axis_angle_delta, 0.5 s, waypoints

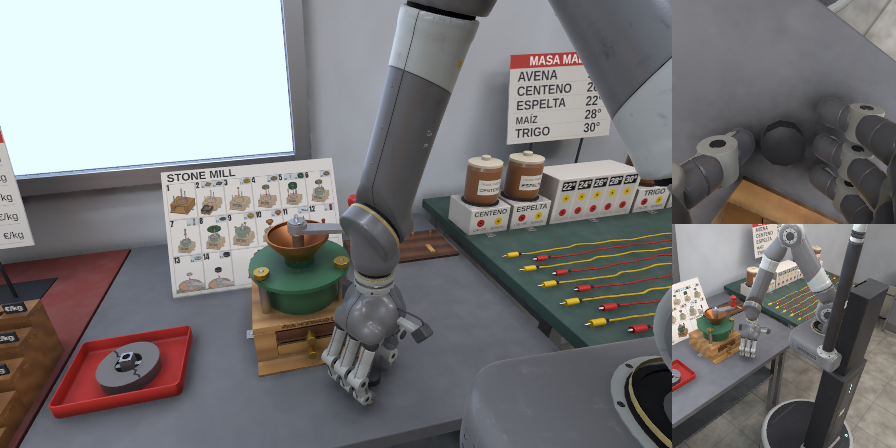R 365 208 25, -2 3 -100, -54 84 4, 46, tips 0 -35 176, 30 33 178, 0 33 178, -30 33 178. Base. Camera -80 323 533, 89 -13 -44, -16 -99 -3

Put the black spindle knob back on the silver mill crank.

position: 0.0 0.0 0.0; gripper: 3.3; thumb: 0.0 0.6 0.0; index: 0.0 -0.6 0.0; middle: 0.0 -0.7 0.0; ring: 0.0 -0.6 0.0
base: 0.0 0.0 0.0
